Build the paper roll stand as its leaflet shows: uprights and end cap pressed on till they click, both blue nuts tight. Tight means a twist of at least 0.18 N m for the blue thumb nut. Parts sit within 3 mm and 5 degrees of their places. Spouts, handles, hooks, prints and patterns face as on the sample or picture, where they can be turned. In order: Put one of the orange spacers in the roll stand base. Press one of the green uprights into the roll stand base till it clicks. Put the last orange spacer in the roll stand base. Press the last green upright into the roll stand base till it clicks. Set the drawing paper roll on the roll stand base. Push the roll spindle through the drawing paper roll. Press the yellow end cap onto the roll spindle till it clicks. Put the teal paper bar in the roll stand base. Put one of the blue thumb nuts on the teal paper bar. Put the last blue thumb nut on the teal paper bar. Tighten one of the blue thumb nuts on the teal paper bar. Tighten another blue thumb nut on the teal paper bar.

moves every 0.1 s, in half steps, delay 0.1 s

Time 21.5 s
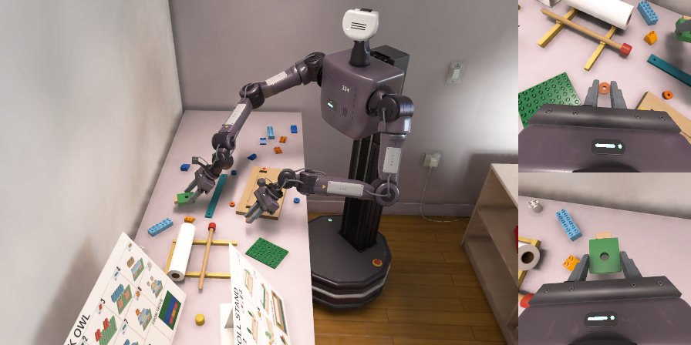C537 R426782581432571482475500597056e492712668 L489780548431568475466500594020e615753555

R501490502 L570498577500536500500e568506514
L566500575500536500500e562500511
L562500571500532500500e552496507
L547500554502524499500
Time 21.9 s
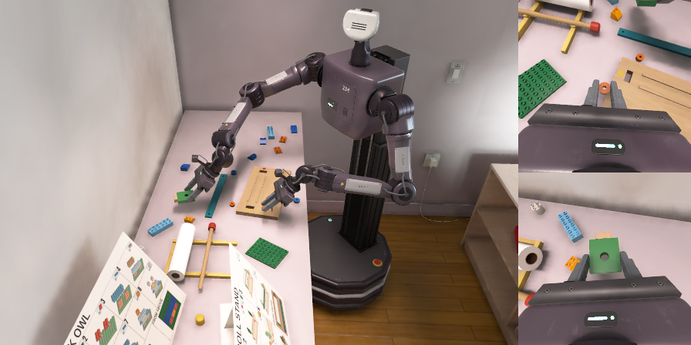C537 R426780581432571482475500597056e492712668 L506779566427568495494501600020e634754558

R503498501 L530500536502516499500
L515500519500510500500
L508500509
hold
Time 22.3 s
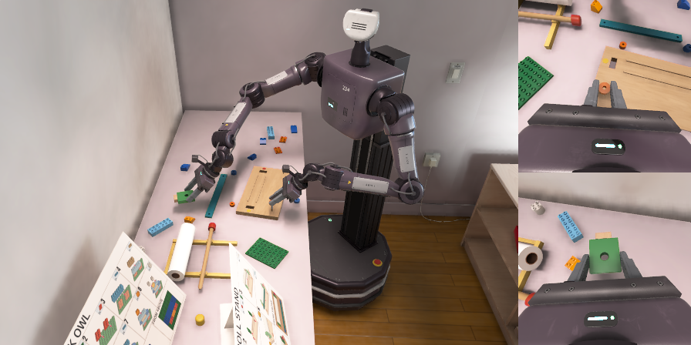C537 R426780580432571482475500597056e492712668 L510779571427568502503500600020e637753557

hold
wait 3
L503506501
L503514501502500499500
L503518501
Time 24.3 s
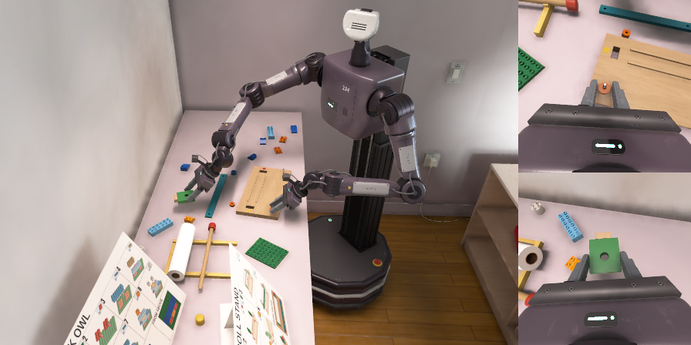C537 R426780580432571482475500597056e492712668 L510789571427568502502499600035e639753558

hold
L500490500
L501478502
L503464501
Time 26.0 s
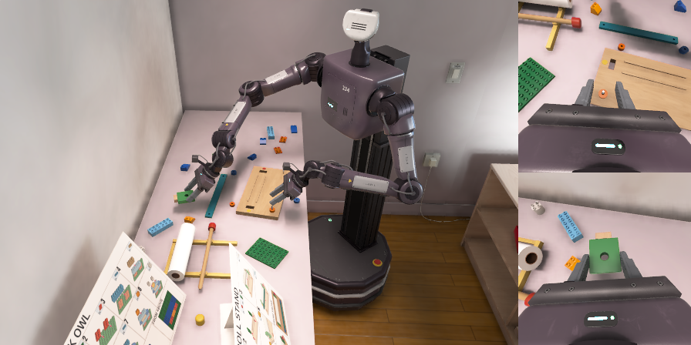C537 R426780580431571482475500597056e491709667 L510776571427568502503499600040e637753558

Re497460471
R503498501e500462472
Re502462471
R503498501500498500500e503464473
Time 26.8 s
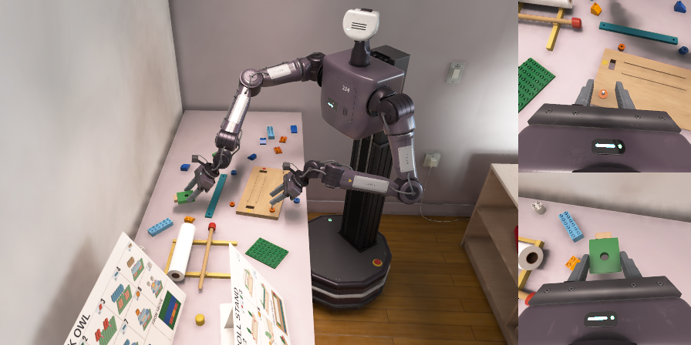C537 R426780580432571481474500597056e492689655 L510776571427568502502499600040e637753558

hold
hold
hold
hold
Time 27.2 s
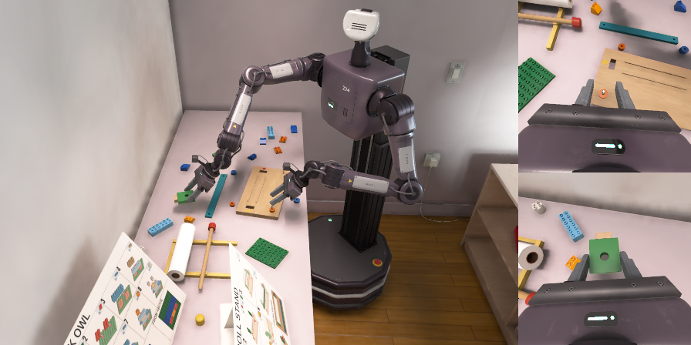C537 R426780580432571481474500597056e493687653 L510776570427568502503499600040e636754558

R510492510508498498500
R523484519515496494500e498492508
R536476526522494490500e495492515
R543474535530492487500e497488506
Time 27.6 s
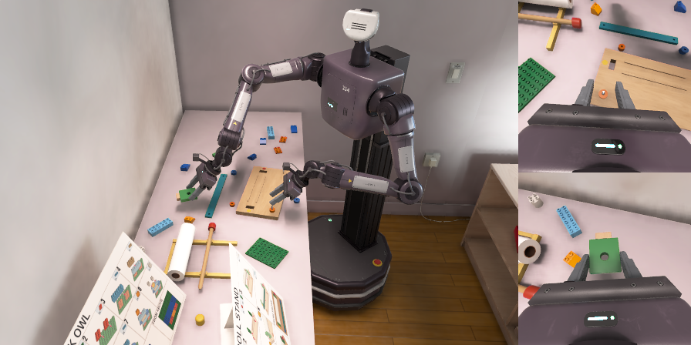C537 R429778583434574486472494596056e492685654 L510776570427568502502499600040e636753558

R549472537533490485500e501480495
R551472537535488484500
R554476538534488483500
R554482542533488481500
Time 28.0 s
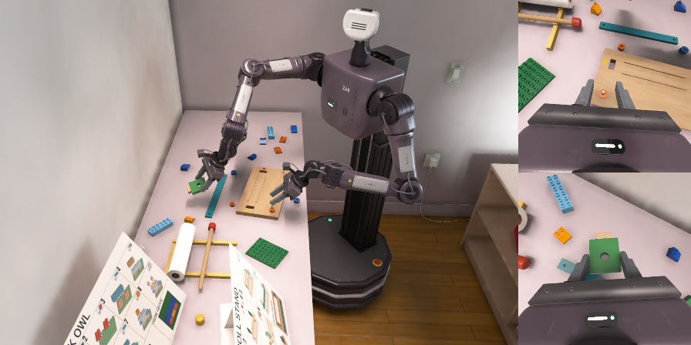C537 R439773590443582500462474589056e492680655 L510776570427568502502499600040e637753558

R557488543531486478500
R557490543530486476500e508480486
R560496544528486477500e508482486
R559498542527486475500e507488489
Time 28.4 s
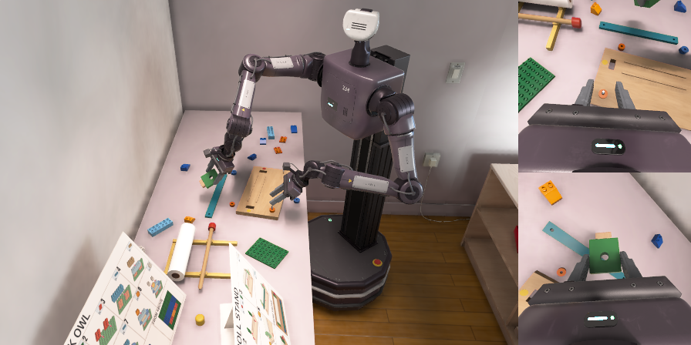C537 R451770599457589514448462577056e493675654 L510776571427568502503499600040e637753558

R559500542527486475500e510486485
R559498542526486473500e517474477
R560498544526486473500e521470472
R560498544525486476500e518478476
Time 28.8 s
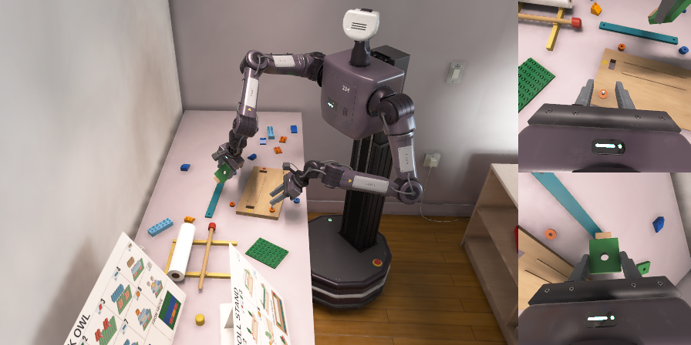C537 R464770608472592528433460562056e495670652 L510776571427568502503499600040e636753558

R560498544525486476500e517486477
R557498543526486473500e520490470
R557500543525486472500e527482466
R557500543523486473500e523490468
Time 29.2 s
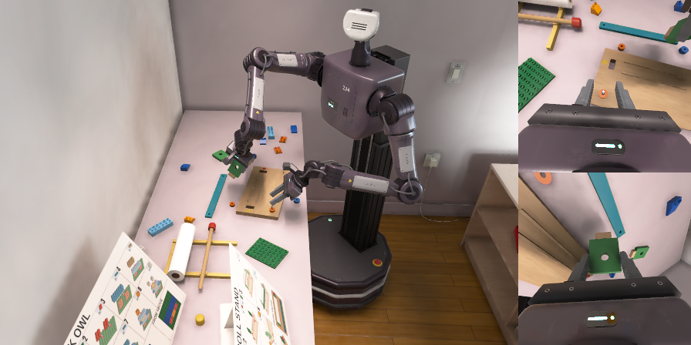C537 R478770619487588546418465545056e500664645 L510776570427568502503499600040e636753558

R559502542522486471500e517500474
R560506544521486469500e517502474
R557510543520488470500e516506475
R556510541517488469500
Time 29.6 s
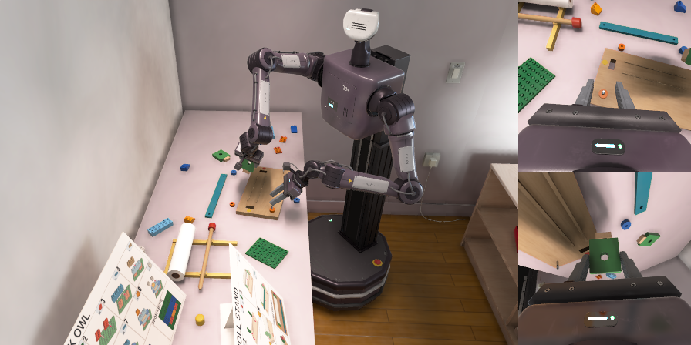C537 R491772628501581559407479531056e504664640 L510776570427568502502499600040e636753558

R552512539516490468500
R549514537515490470500
R539510528512492477500
R527506519507496484500
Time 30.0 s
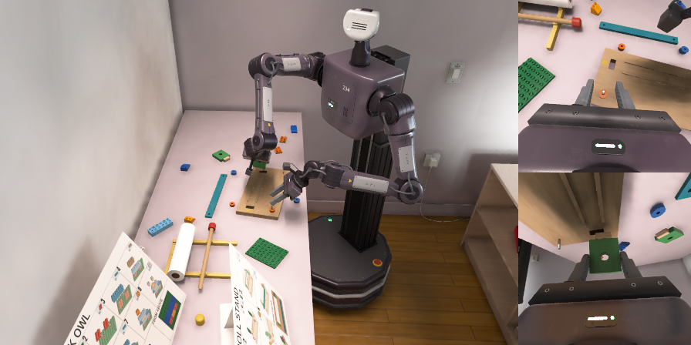C537 R500774635512573567403495522056e504667638 L510776570427568502503499600040e636753558

R513502511502498492500
R503500505501500497500
hold
R501500502
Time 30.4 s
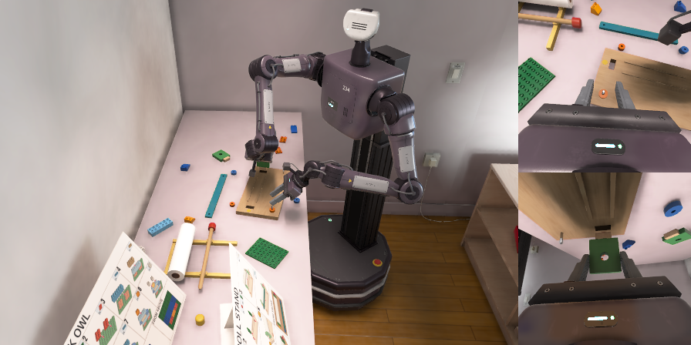C537 R503775636515571569402500521056e504669637 L510776570427568502503499600040e636753558

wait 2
R502498503
hold
R501500502
R501510502
R501518502501500497500
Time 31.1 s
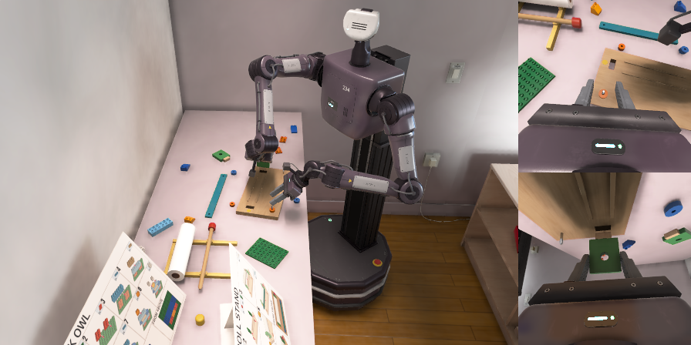C537 R503775636515571569402500522056e504669637 L510776570427568502503499600040e636753558

R501522502
R501520502
R501520502
R502522503e496528498
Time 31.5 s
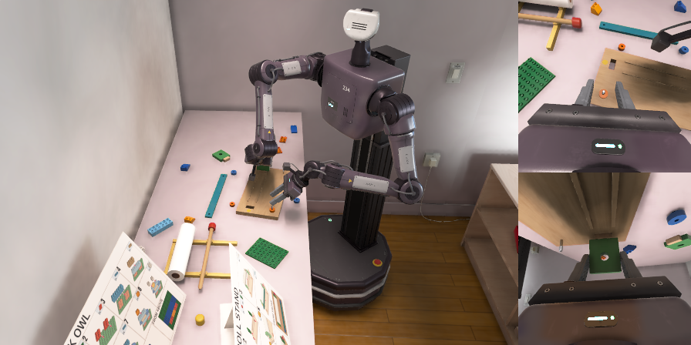C537 R503781636516570570402501522056e504674636 L510776570427568502502499600040e636753558

R502522503e498528497
R502522503e500526496
R502530503e500530496
R502536503e500530496
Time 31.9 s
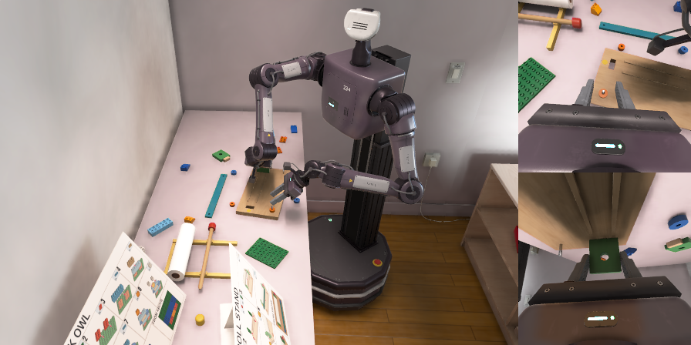C537 R503782636516569571402500522056e504678635 L511776571427568502502499600040e636753558

R502538503e495526503
R502538503494500501500
hold
R497502502500500500500 L497500502
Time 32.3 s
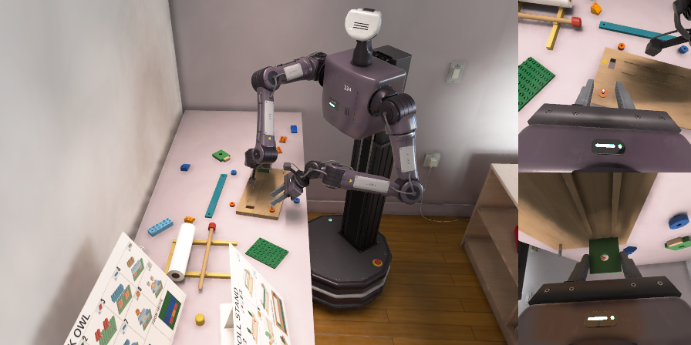C537 R503782636516567572402500522056e505679634 L511776571427568502503499600040e636754558

hold
hold
hold
hold
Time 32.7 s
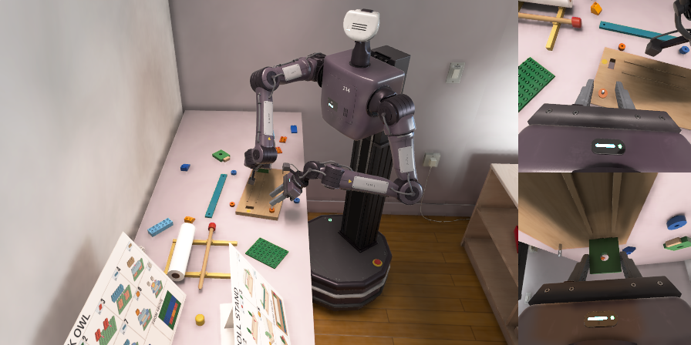C537 R502782636516567572402500521056e505679634 L510777570427568502503499600040e636754558

R502500503 L501498502
R503500505496500500500
R506498506491502501500
R506494506
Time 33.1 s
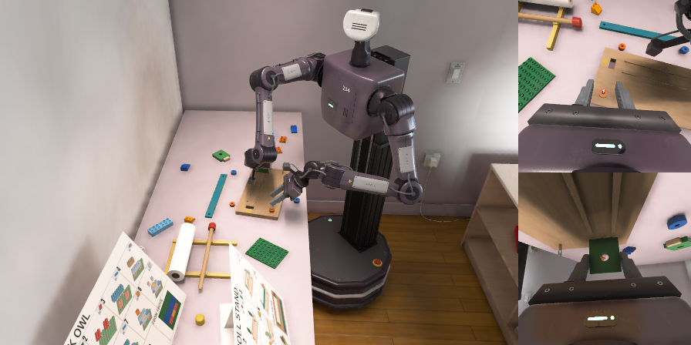C537 R502782636516568572402500521056e505678634 L510777570427568502503499600040e636754558

R504488502e496478509
hold
hold
hold
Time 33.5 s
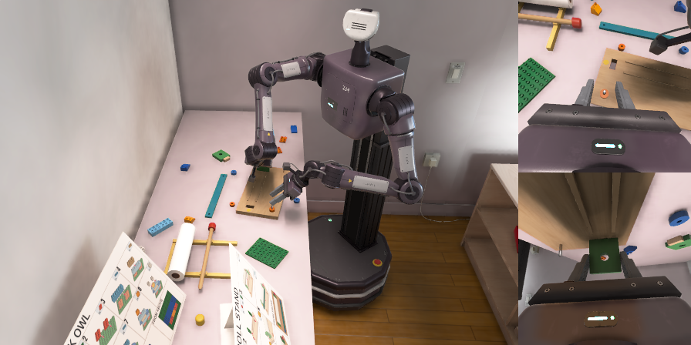C537 R503781637516569570403500522056e504676636 L510776570427568502502499600040e637753558

hold
R501496502
R501496502
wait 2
R500504500
R500510500496500500524
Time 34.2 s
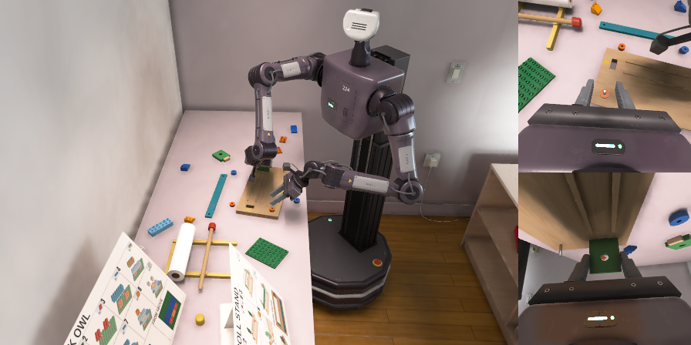C537 R503781637516569570402500522056e504675636 L510776570427568502503499600040e637753558

R501506502497500499500
hold
hold
hold
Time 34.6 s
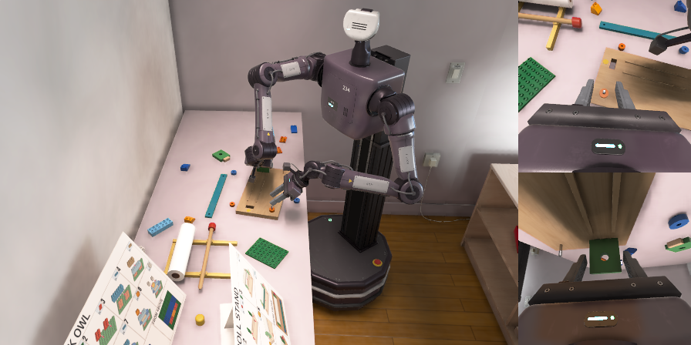C537 R503782636516570569402500522074e503676636 L511776570427568502502499600040e637753558

hold
R501494502
R501472497
R499444494500500500505e512456497 L498500504500500500510
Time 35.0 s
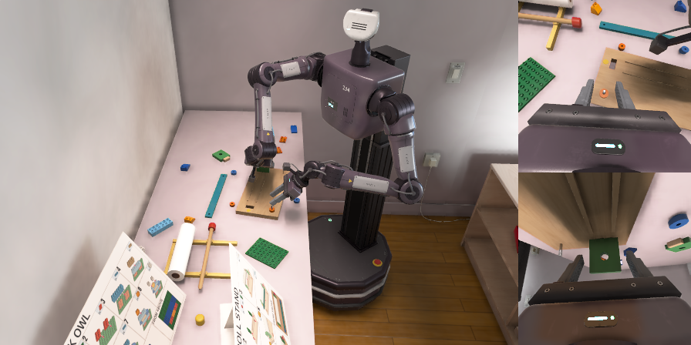C537 R503781636516570569402501522080e503676637 L510777570427568502503499600040e637753558

R493428492498506504500e514438504 L480502509
R486426496495512507500e509436516 L457504518
R476454511493522511500e489456537 L431508528
R470486524490530515500 L410510536498500501500
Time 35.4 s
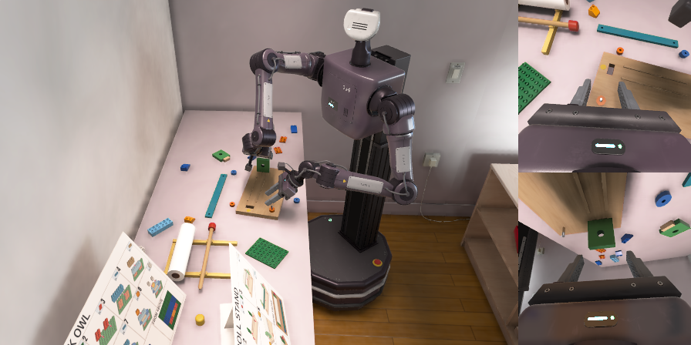C537 R500767635517573566404497528082e505663639 L504777573427568502502499600050e632754558

R467502531488532516500 L398512540
R470504531488532516500 L397512538e402502517
R471502530490534515500 L403516535e406496522
R471500530492534514500 L413522534e416488518
